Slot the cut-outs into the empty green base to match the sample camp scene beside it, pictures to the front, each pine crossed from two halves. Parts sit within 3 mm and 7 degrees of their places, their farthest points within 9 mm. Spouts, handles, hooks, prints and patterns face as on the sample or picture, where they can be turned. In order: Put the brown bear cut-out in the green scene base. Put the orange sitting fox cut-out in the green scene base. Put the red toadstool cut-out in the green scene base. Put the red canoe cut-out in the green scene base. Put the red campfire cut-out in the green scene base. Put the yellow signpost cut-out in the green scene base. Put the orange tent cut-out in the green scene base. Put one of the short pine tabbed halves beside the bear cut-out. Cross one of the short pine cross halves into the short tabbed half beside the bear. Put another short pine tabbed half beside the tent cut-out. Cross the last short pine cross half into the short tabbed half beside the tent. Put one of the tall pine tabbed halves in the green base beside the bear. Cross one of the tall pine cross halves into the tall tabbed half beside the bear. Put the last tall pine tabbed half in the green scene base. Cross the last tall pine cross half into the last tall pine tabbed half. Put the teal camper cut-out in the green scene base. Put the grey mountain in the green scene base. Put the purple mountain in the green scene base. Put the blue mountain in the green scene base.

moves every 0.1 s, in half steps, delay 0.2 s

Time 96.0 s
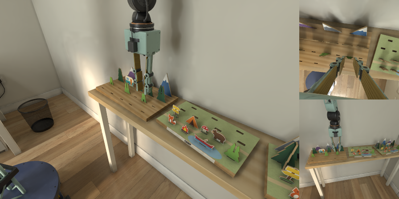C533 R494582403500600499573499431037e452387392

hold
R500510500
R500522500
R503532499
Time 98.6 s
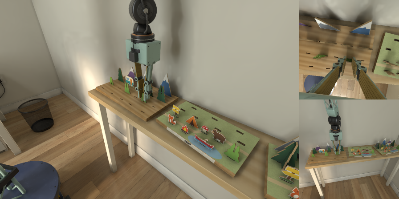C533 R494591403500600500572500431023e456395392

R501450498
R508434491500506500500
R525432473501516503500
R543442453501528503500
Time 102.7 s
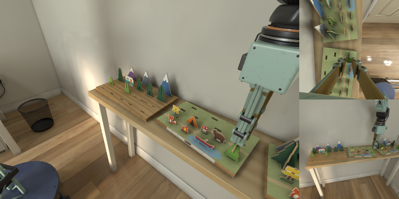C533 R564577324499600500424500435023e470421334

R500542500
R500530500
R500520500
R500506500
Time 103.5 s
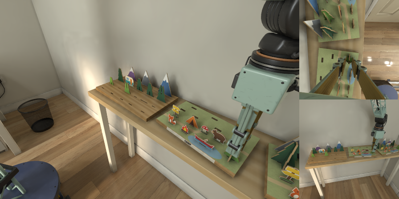C533 R564587324500600500424500435023e472429334

hold
hold
R500498500
hold
hold
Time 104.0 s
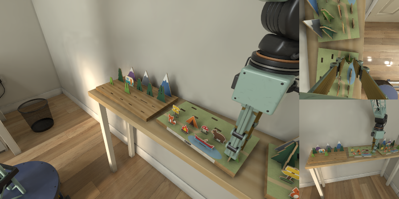C533 R563588324500600500424500435037e472429334

hold
R500488500
R500474500
R499448502
R494432506
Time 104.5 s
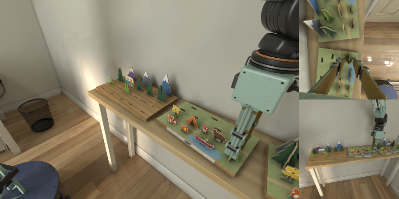C533 R563587324500600500424500435037e472428334

R477424524
R461430544
R441454566501498503500
R430480577501498503500
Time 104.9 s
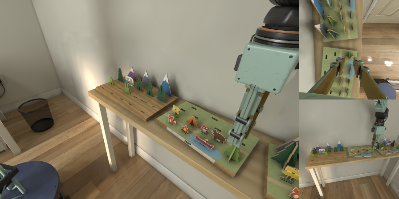C533 R562574326501600500424501435037e469416335

R423498582501498503500
R421498586
R422498584500498504500
R423500585500496504500
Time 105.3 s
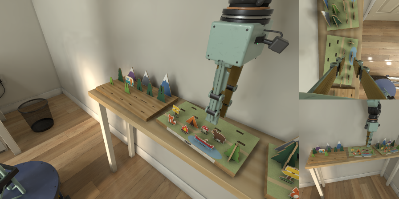C533 R548568341502600500425502434037e464400344

R423502585
R422502584502496504500
R423500585
R423500585
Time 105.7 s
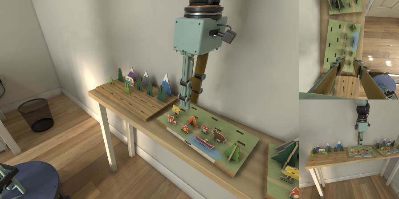C533 R532568359502600499426501433037e459389356

R423500585501498505500
R423502585501496505500
R423502582
R424500583501496503500
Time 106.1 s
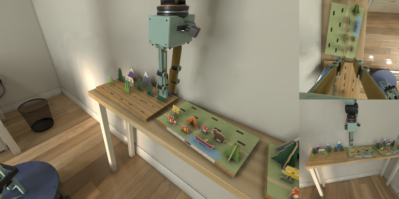C533 R516568376502600500427501431037e454382369

R423500585
R421502586
R422502584502498504500
R424500583502496504500
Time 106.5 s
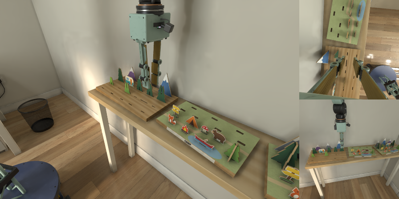C533 R500568394502600500429501429037e449377382

R424502583
R425508582
R432522574
R444536560501498503500
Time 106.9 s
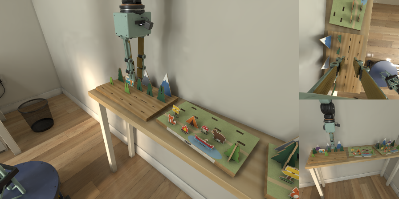C533 R484568411501600500430501428037e442374397

R467546537
R486544517
R498530503
R500518500
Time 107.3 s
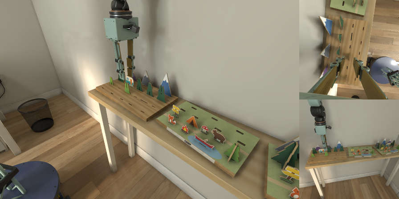C533 R472575424501600499431500428037e440377409

hold
R501502498
hold
hold
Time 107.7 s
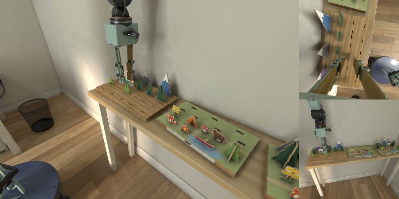C533 R472579424500600500431500428037e442381410

R502510501500500500479
R501520503
R501534503
R500542500
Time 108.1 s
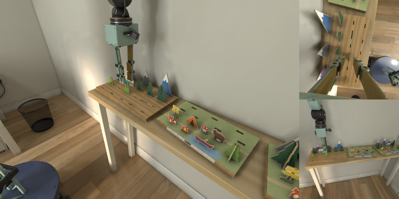C533 R472580424500600500431500428037e442382410

R500542500
R500536500
R499524502
R500516500
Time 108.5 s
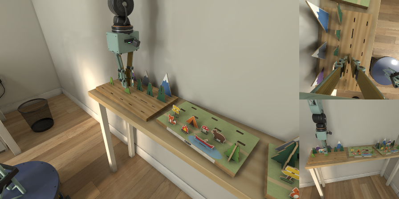C533 R472588424499600500431499428016e445389412

R500508500
hold
hold
hold
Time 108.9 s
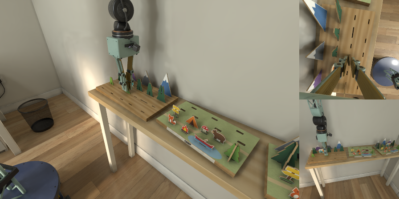C533 R472592424500600500431500428016e447392413

R500500500500500500484
hold
hold
hold
hold
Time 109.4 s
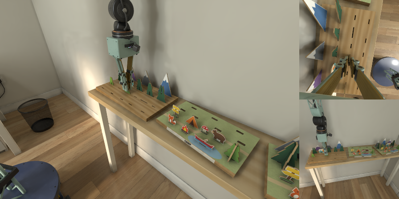C533 R472592424500600500431500428004e447392413

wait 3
R500488500
R500472500
R504446498
R514430492
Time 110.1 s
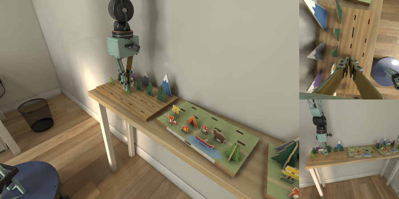C533 R472591424500600500431500428003e447392413

R535426476
R562440460502502501500
R582462446
R593482438500504500500
